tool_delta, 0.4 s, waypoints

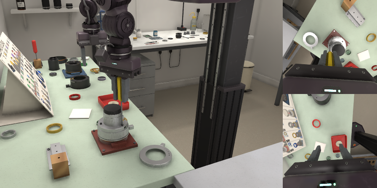R -190 289 980, -1 100 0, 92 1 40, 62. L -57 302 671, 0 100 0, -86 0 51, 20. Base. Camera 471, 0 40 92, 100 -1 0

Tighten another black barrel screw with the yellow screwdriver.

R500500500500500499500 L498503502499500610480 B500500500
